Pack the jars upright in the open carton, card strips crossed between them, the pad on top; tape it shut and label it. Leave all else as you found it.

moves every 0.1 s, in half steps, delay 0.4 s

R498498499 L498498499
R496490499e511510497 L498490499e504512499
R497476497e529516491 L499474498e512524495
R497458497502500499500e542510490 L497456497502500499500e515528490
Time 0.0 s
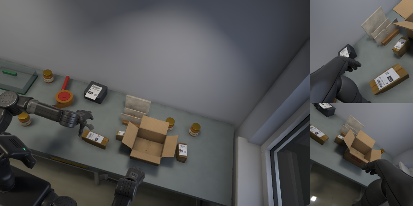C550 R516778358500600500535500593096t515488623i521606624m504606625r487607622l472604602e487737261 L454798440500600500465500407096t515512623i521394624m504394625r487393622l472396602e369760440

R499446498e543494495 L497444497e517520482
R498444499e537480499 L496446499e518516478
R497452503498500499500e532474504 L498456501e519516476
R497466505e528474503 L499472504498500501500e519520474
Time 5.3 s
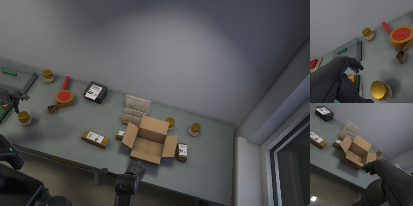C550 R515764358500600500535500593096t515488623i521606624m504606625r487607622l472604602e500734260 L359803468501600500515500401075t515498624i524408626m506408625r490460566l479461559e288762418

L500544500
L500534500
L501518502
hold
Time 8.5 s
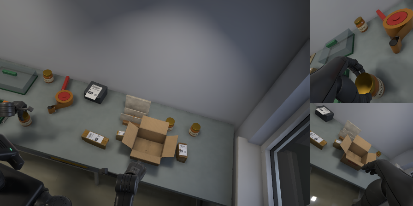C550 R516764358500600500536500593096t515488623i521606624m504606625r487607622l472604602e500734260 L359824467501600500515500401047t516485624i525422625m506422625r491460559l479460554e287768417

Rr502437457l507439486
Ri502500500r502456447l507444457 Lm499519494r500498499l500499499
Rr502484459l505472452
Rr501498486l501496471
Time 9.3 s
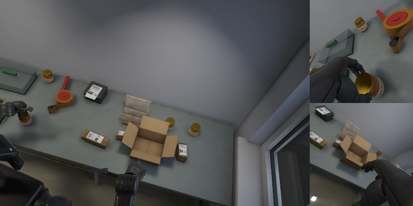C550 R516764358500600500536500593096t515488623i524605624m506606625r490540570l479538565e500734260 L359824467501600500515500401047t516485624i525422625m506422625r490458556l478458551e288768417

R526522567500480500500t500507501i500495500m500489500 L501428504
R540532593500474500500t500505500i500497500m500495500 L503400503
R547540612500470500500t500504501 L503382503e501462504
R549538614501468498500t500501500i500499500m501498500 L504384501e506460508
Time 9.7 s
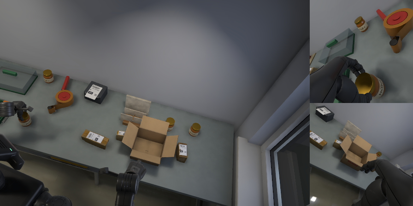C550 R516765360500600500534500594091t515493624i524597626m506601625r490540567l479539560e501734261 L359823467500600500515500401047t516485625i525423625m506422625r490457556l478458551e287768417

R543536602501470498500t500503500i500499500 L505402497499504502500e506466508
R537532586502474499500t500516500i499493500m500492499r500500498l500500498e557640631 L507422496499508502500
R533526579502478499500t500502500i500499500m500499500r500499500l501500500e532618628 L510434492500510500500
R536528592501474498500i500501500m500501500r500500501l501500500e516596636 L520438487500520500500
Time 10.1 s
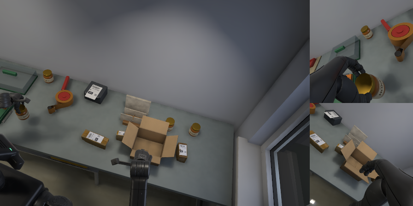C550 R524771378500600500516500599078t515500625i524592626m506594625r490540566l479539560e516741276 L359804467501600500515500401047t516485624i525423625m505422625r490457556l478458551e287763417

R542534608501470498500r500500501l500500501 L534442480500532500500
R542538608501468498500 L550458474500546500500t501464490
R537534596501472498500 L562474467500558500500
R527522571501478498500 L573486459498568499500
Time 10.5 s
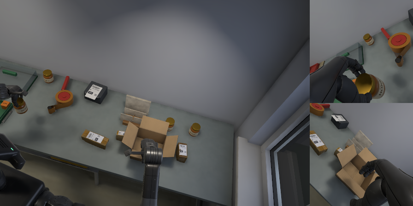C550 R532778396500600500498500600066t515508625i523589626m506589625r490540565l479539559e529766302 L361788466500600500509500400047t516485624i525423625m505422625r490457556l478458551e289758419

R517512546501486498500 L576492456499570498500
R511502520 L578494454501572498500
L579494452501572498500
R501498498 L578494454501572498500
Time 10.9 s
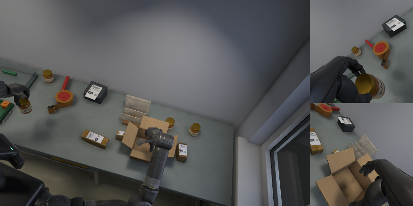C550 R540786417499600500478500598074t515502625i524591626m507591625r490540566l479539560e528777329 L372781461499600500475500403047t516485624i525424625m505422625r490457556l478458551e291755420

L578494456498572499500e540502529
L577494458500572500500e548500531
L577494458501572498500e555504533
L578494456501572498500e566506534
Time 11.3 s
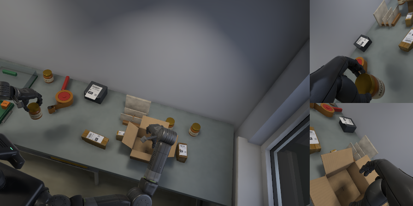C550 R542787421500600500474500596074t515502625i524591626m507591625r490540566l479539560e526776337 L388781452500600500432500427047t515485624i525424625m505422625r490457556l478458551e295756424

L578496456498572499500
L578492456500572500500
L576494456501572498500
L576494456501572498500
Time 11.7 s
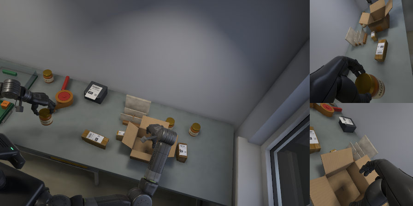C550 R542787422500600500474500597074t515502625i524591626m507591625r490540566l479539560e526777337 L404781444500600500405500468047t515485624i525424625m505422625r490457556l478458551e305756430

L576494456501572498500
L576494456500572500500
L576494456500572500500e620498507
L578494456501572498500e625492498
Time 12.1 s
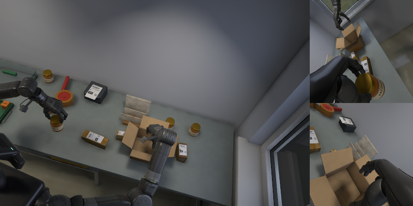C550 R542787421500600500474500597074t515502625i524591626m507591625r490540566l479539560e526777337 L420780436500600500402500518047t515485624i525424625m505422625r490457556l478458551e321758437

L575494458501572498500
L570492461501566498500
L561492464501558498500
L544494472501544498500
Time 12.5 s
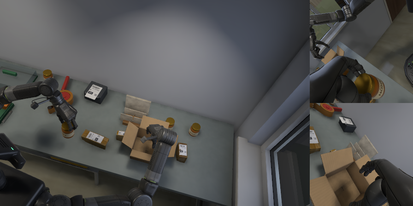C550 R542787421500600500474500597074t515502625i524591626m507591625r490540566l479539560e527777337 L435780427499600499422500562047t515485624i525424625m505422625r490457556l478458551e344760440

L528494480502530501500
L511496490502514501500
hold
R496496499
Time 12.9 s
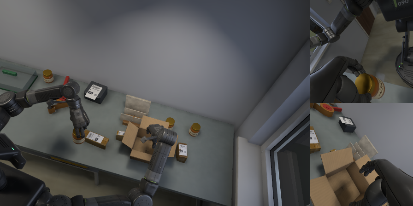C550 R542787421500600500474500597074t515502625i524591626m507591625r490540566l479539560e527777337 L450779420500600499456501590047t515485624i525424625m505422625r490457556l478458551e368758437

hold
hold
hold
hold
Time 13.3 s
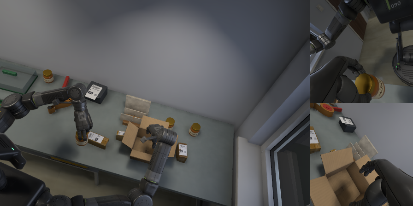C550 R542787421500600500474500597074t515502625i524591626m507591625r490540566l479539560e527777337 L453779418500600500465500594047t515485624i525424625m505422625r490457556l478458551e376757434

R497494497 L495494497
L495494497500502500500t503464489i496518496
R495494497
hold
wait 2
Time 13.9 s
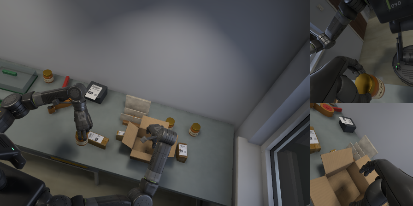C550 R542787421500600500474500597074t515502625i524591626m507591625r490540566l479539560e527777337 L452779418500600500465500594047t515485624i525424625m505422625r490457556l478458551e376757434

B500499500
B502495502
B505488505
B507479508
B510471510
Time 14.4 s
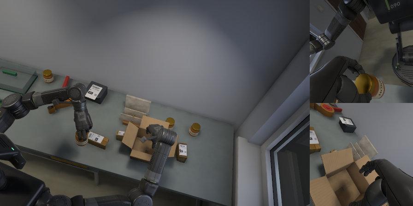C550 R542787421500600500474500597074t515502625i524591626m507591625r490540566l479539560e527777337 L452779418499600500465500594047t516484624i523423625m505422625r490457556l478458551e376757434

B513465513
B516459515
B517453517
B519449519
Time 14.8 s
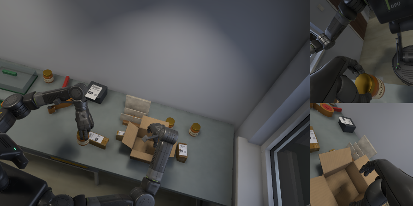C550 R545786423500600500473500596074t515502625i524591626m507591625r490540566l479539560e531777338 L455779419500600500464500593047t516484624i523423625m505422625r490457556l478458551e380757433

B520445521
L496494499t501464490m501520494 B522441522
B523439523
B524438523
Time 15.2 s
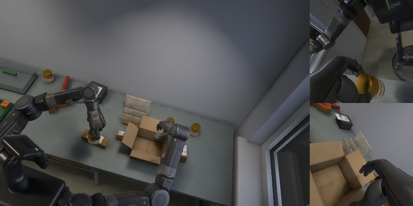C550 R559787429500600500469500595074t515502625i524591626m507591625r490540566l479539560e548777344 L470779421500600500460500592047t516484624i523423625m505422625r490457556l478458551e393757433

B524437524
B523437523
B522439523
B522441522
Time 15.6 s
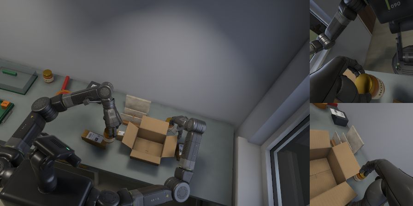C550 R578787439500600500463500593074t515502625i524591626m507591625r490540566l479539560e572777354 L489779426499600500455500589047t515485624i523423625m505422625r490457556l478458551e412757433

B521445521
B519449519
B517454517
B515460515
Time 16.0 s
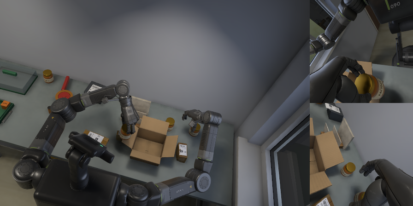C550 R598787452500600500457500590074t515502625i524591626m507591625r490540566l479539560e598777366 L511779432499600500449500586047t515485624i523423625m505422625r490457556l478458551e432757434

B512466512
B510473510
B507480508
B505487505
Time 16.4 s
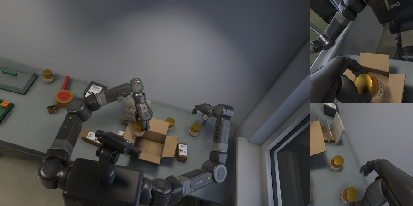C550 R614787463500600500452500588074t515502625i524591626m507591625r490540566l479539560e619777378 L528779439499600500444500583047t515485624i523423625m505422625r490457556l478458551e449757436

hold
hold
hold
hold
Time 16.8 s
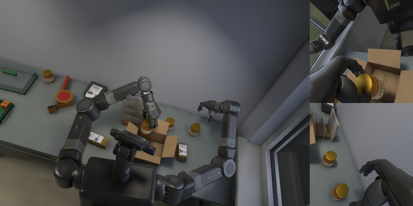C550 R622787470500600500449500586074t515502625i524591626m507591625r490540566l479539560e630777385 L537779443499600500442500581047t515485624i523423625m505422625r490457556l478458551e458757438

hold
hold
hold
hold
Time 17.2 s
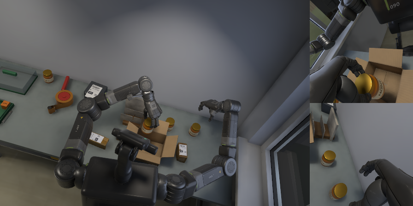C550 R623786471500600500449500586074t515502625i524591626m507591625r490540566l479539560e631777385 L537779443500600500441500581047t515485624i523423625m505422625r490457556l478458551e460757438

hold
R494514500 L492514500
R493534504 L488534505500498500500
R490558508 L486558507
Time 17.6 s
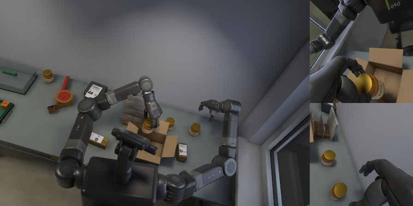C550 R623787471500600500449500586074t515502625i524591626m507591625r490540566l479539560e631777385 L538779443499600500441500581047t515485624i523423625m505422625r490457556l478458551e460757438

R487570511 L486570505501498498500
R487580509 L490578499t502464489i498517496m501520493
R490580506 L494580498e488544497
R496580501 L499578498e495538497
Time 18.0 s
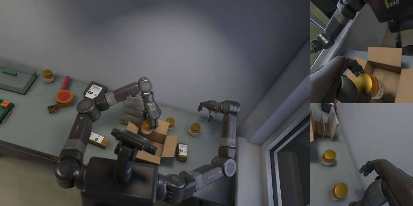C550 R623790471500600500449500586074t515502625i524591626m507591625r490540566l479539560e631778385 L537783444499600500441500581047t515485624i523423625m505422625r490457556l478458551e459759438

R499576498 L499578498e495540495
R499568498 L499580498e498544493
R498554499 L498576499e498540491
R497542497 L496558499e500530494
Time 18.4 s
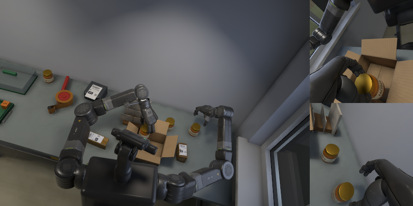C550 R621806473500600500449500586074t515502625i524591626m507591625r490540566l479539560e631785382 L535798445500600500440500580047t515485624i523423625m506422625r490457556l478458551e455769438

R499530498 L497538497e502520494
R499514498 L499524498e503514497
L499516498e505508497
L499508498e504506499
